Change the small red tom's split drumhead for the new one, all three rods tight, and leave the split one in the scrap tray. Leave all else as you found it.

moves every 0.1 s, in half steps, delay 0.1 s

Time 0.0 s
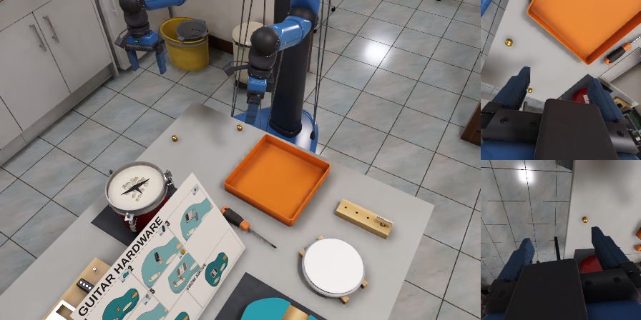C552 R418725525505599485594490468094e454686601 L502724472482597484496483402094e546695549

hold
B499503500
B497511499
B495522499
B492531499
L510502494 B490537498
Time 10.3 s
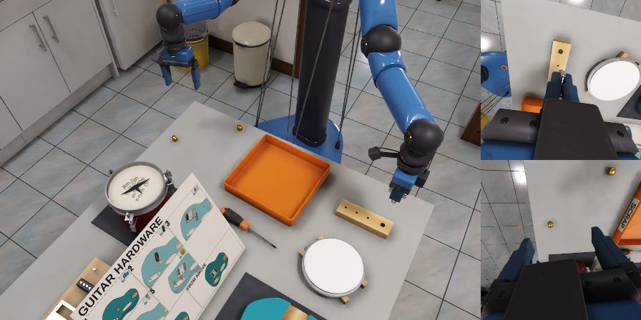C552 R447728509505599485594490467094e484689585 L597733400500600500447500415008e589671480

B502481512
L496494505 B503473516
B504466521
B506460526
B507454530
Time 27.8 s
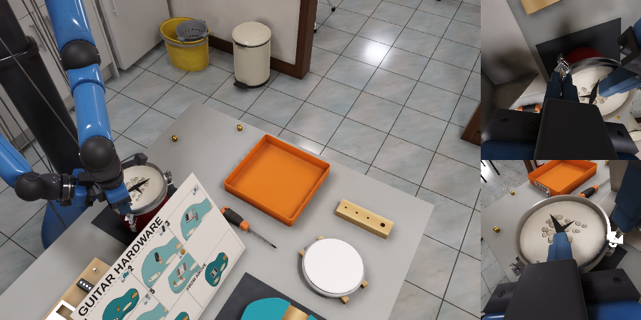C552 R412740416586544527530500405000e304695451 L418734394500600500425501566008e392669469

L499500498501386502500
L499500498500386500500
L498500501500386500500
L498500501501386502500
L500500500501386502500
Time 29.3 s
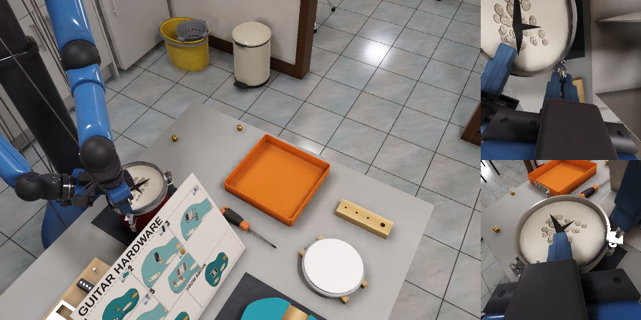C552 R412740416586544527530500405000e304695451 L418734394501600500576500435008e392669469

L499500498500386500500
L499500498499394503500
L499492498499434503500
L499484498500484500500
L499488498500544500500
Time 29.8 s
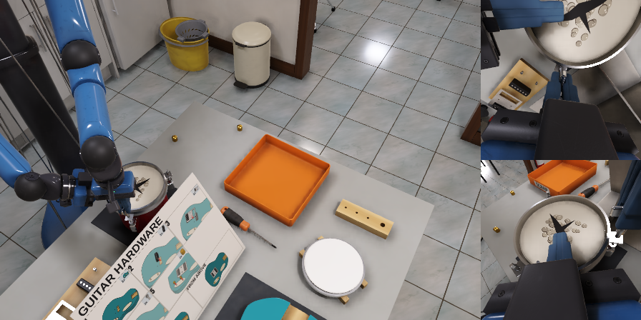C552 R412740416586544527530500405000e304695451 L418733394500600500599500512008e392669469

L499496498500592500500
L502500499500612500500
L502500499500614500500
L502502499501614502500
L502502499501614502500
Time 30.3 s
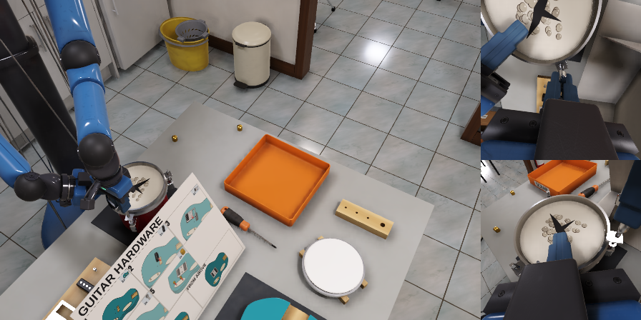C552 R411740416586544527530500405000e304695451 L418732394500600500563500423008e392669469

L502500499500614500500
L501500497500614500500
L501500497500614500500
L502500499500614500500
L502500499500614500500
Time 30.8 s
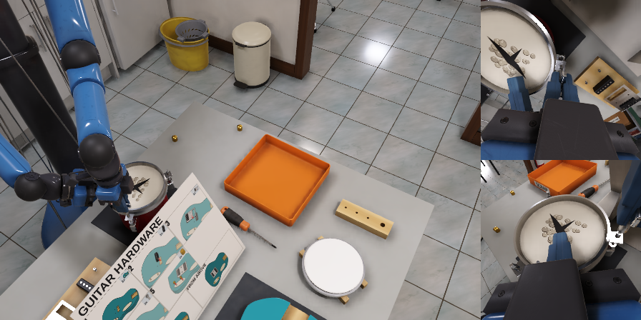C552 R411740416586544527530500405000e304695451 L418732394500600500472500404008e392669469

L502500499500614500500
L502500499500614500500
L502502499500616500500
L502502499500616500500
L501500497500614500500
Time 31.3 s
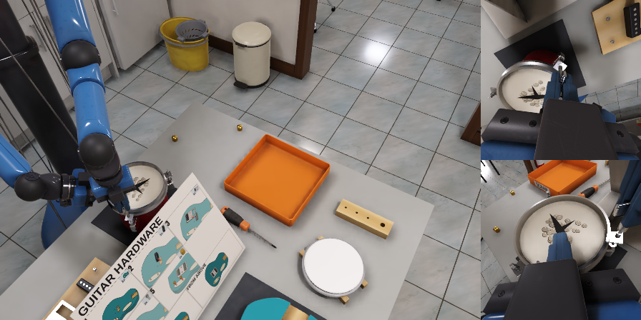C552 R411740416586544527530500405000e304695451 L418732394500600500402500481008e392669469

L499500498500614500500
L500500500500614500500
L502502499500614500500
L502502499500614500500
L502500499500614500500
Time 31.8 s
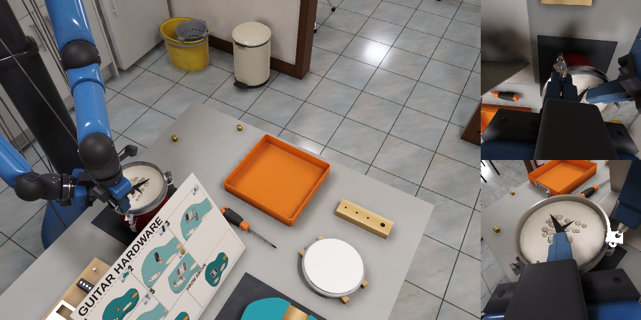C552 R411740416586544527530500405000e304695451 L418732394500600500437500578008e392669469

L502500499500606500500
L502504499500566500500
L502510499500522500500
L502512499500504500500
L501510497
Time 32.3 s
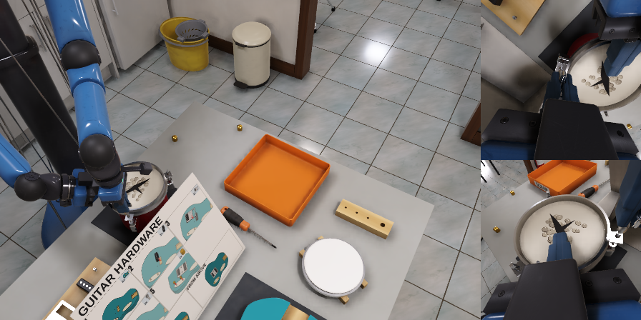C552 R411740416586544527530500405000e304695451 L418733394500600500494500600008e392669469

hold
L499502498
hold
hold
L500500500500452500500
L500500500500404500500
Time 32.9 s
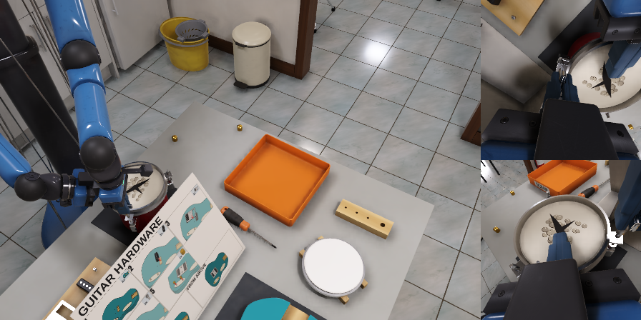C552 R412740416586544527530500405000e304695451 L418734394501600500470500595008e392669469

L499500498501386502500
L499500498501386502500
L499500498500386500500
L500500500500386500500
L500500500499386503500
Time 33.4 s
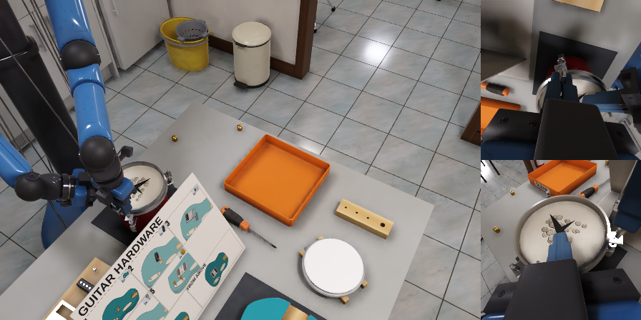C552 R412740416586544527530500405000e304695451 L418734394501600500402501518008e392669469

L500500500499386503500
L497500499501386502500
L497500499501386502500
L497500499500386500500
L497500499500386500500
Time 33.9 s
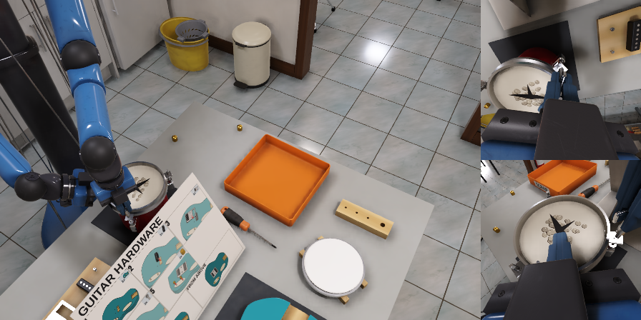C552 R412740416586544527530500405000e304695451 L418734394501600500430501428008e392669469

L497500499499386503500
L497500499499384503500
L497500499501386502500
L497502499501386502500
L497502499499386503500
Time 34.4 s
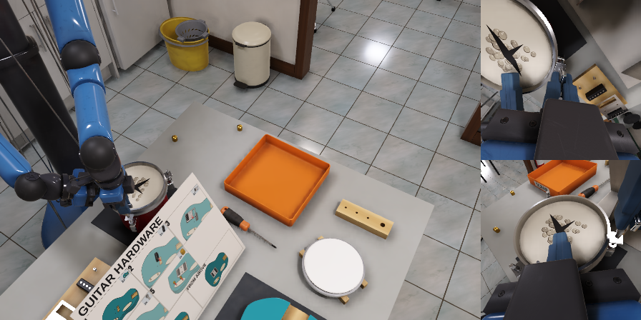C552 R412740416586544527530500405000e304695451 L418734394501600500541500409008e392669469

L497500499498386501500
L497500499500386500500
L499500498501386502500
L499500498499386503500
L499500498498392501500
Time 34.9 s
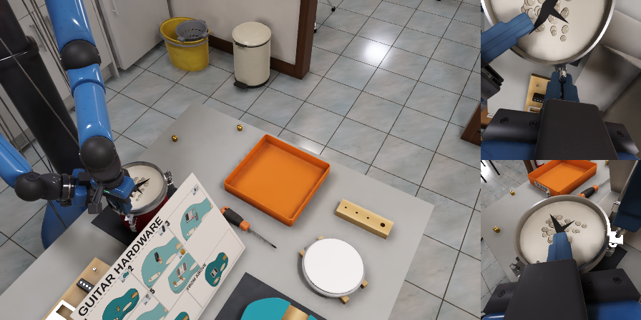C552 R412740416586544527530500405000e304695451 L418734394500600500599500483008e392669469

L499492498500434500500
L499484498500486500500
L499488498501544502500
L499496498501590502500
L502500499500610500500
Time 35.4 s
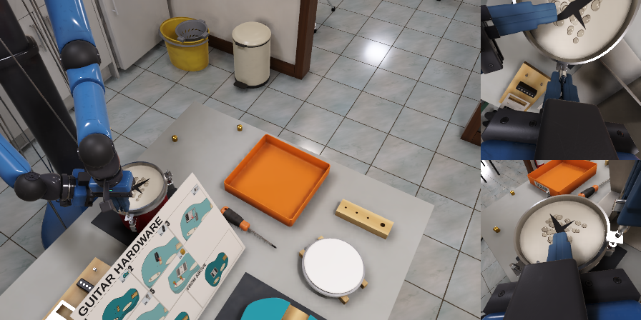C552 R411740416586544527530500405000e304695451 L418732394500600500597500477008e392669469

L502500499500614500500
L502502499500614500500
L502502499500614500500
L502500499500614500500
L502500499500614500500
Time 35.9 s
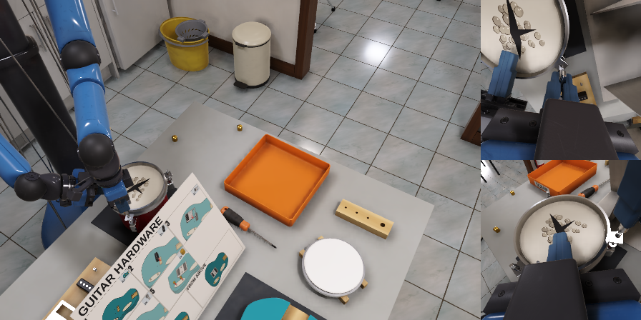C552 R411740416586544527530500405000e304695451 L418732394501600500525500403008e392669469

L502502499501614502500
L502502499501614502500
L501500497500614500500
L501500497500614500500
L502500499500614500500
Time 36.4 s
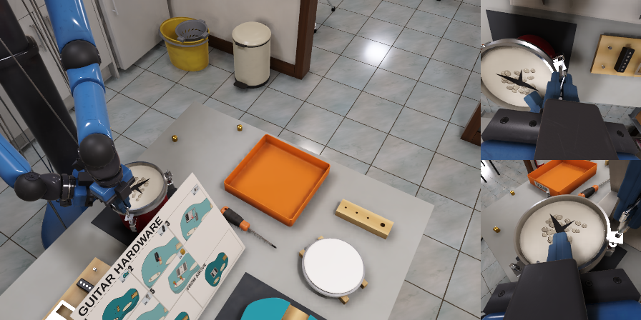C552 R411740416586544527530500405000e304695451 L418732394500600500419500441008e392669469

L502500499500614500500
L500500500500614500500
L499500498500616500500
L502502499500616500500
L502502499500614500500
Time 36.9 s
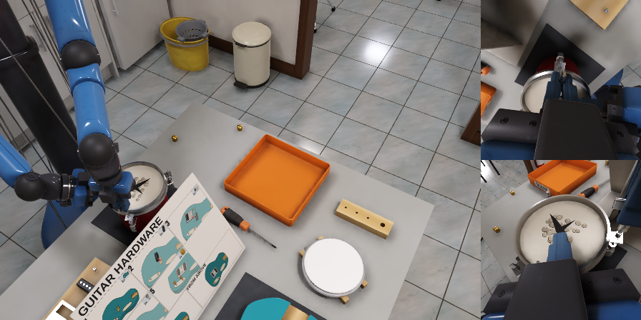C552 R411740416586544527530500405000e304695451 L418732394500600500406500534008e392669469

L502500499500614500500
L502500499500614500500
L502500499500614500500
L502502499500606500500
L501506497500566500500
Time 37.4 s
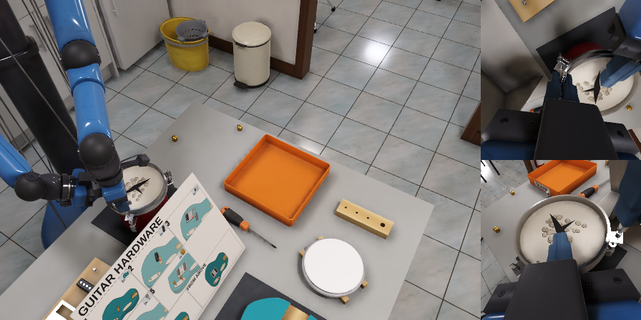C552 R411740416586544527530500405000e304695451 L418732394500600500490500600008e392669469

L501508497500522500500
L502510499
L500510500
L500510500
hold
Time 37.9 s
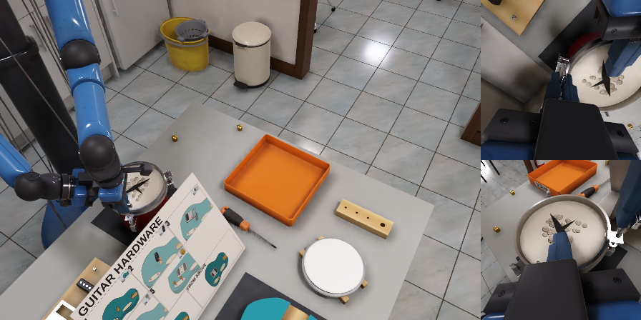C552 R411740416586544527530500405000e304695451 L418734394501600500494500600008e392669469

hold
hold
L499500498500452500500
L499500498500404500500
L499500498500388500500
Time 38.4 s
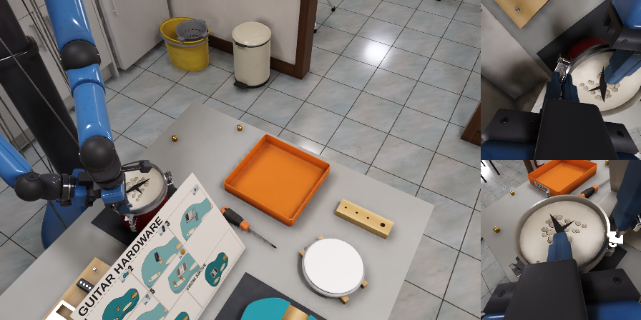C552 R412740416586544527530500405000e304695451 L418734394501600500460500592008e392669469

L499500498499386503500
L500500500499386503500
L500500500500386500500
L499500498500384500500
L499500498501384502500
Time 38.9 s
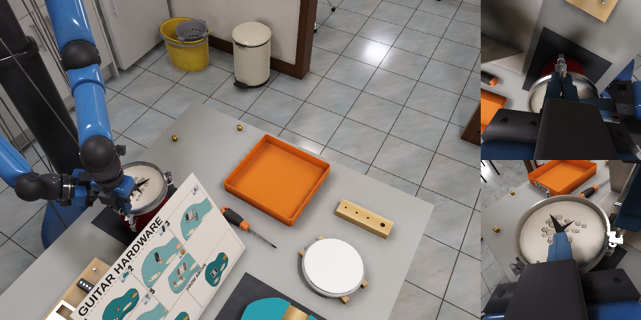C552 R412740416586544527530500405000e304695451 L418734394501600500400501496008e392669469

L499500498499386503500
L498500501499386503500
L497500499501386502500
L497500499501386502500
L497500499500386500500
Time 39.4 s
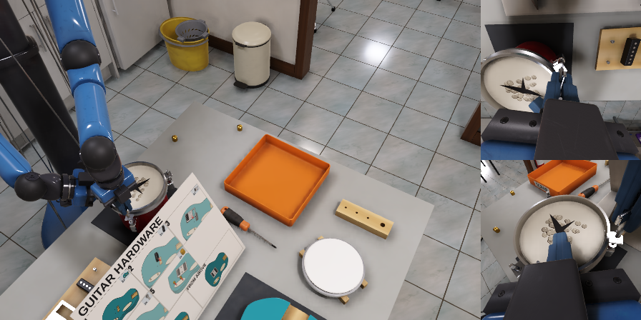C552 R412740416586544527530500405000e304695451 L418734394501600500447500415008e392669469

L497500499500386500500
L497500499499386503500
L497500499499386503500
L497500499499386503500
L497500499501386502500
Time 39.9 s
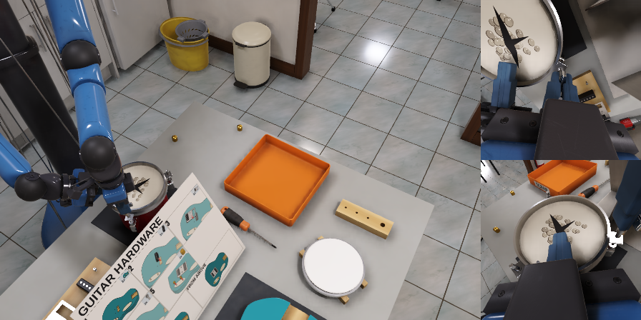C552 R412740416586544527530500405000e304695451 L418734394501600500551500414008e392669469

L497500499500386500500
L497500499500386500500
L499500498498386501500
L499498498499392503500
L499492498499434503500
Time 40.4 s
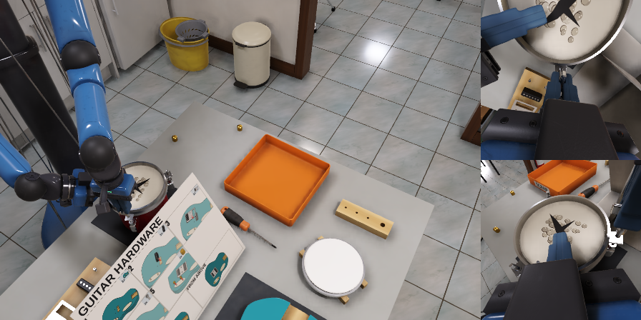C552 R412740416586544527530500405000e304695451 L418734394501600500600499503008e392669469

L499484498500486500500
L499488498500544500500
L499496498500590500500
L502500499500610500500
L502500499500614500500
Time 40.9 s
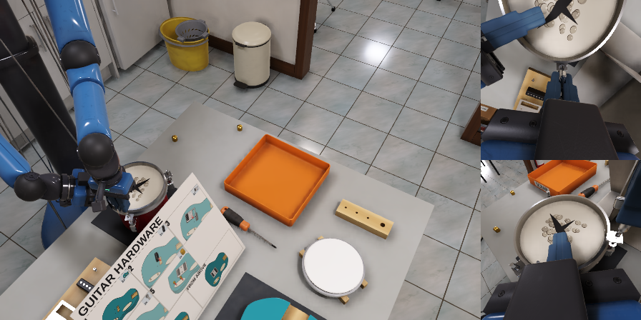C552 R411740416586544527530500405000e304695451 L418732394501600500590499457008e392670469

L502502499501614502500
L502502499501614502500
L502500499500614500500
L502500499500614500500
L501500497500614500500
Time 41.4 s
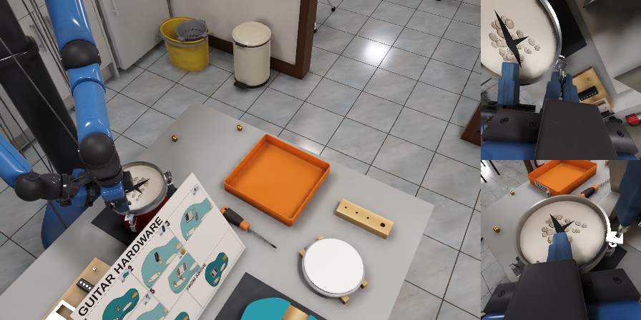C552 R411740416586544527530500405000e304695451 L418732394500600500493500400008e392669469

L501500497500616500500
L502500499500614500500
L502500499500614500500
L502502499500614500500
L502502499500614500500
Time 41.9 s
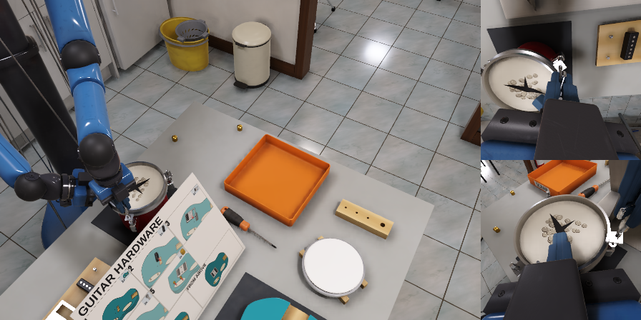C552 R411740416586544527530500405000e304695451 L418732394500600500413500450008e392669469

L502500499500614500500
L502500499500614500500
L500500500500614500500
L499500498500614500500
L501502497500616500500
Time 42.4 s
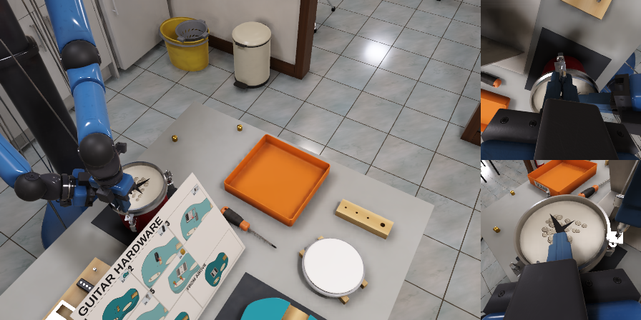C552 R411740416586544527530500405000e304695451 L418732394500600500415500553008e392669469

L502502499500614500500
L502500499500614500500
L502500499500606500500
L502504499500566500500
L502510499500524500500
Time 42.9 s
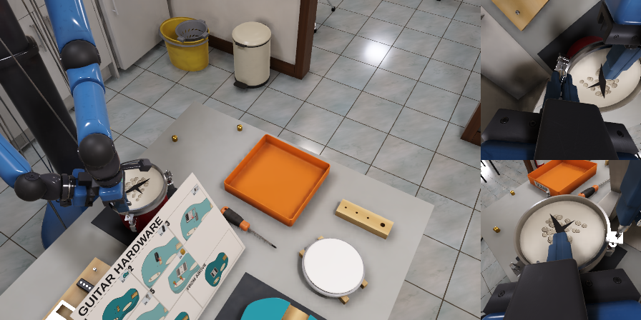C552 R411740416586544527530500405000e304695451 L418732394500600500494500600008e392669469

L502512499
L502510499
hold
L499502498
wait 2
L499500498500452500500
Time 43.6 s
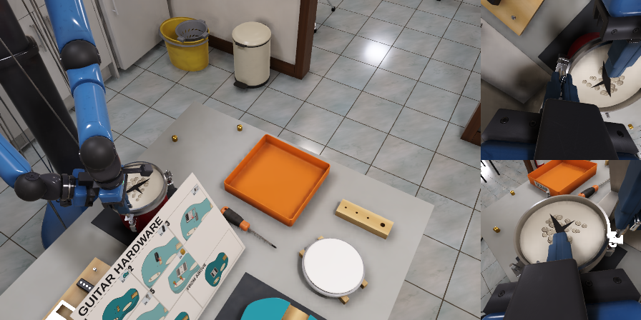C552 R412740416586544527530500405000e304695451 L418734394500600500494500600008e392669469

L499500498500404500500
L500500500500386500500
L500500500499384503500
L500500500499386503500
L499500498501386502500
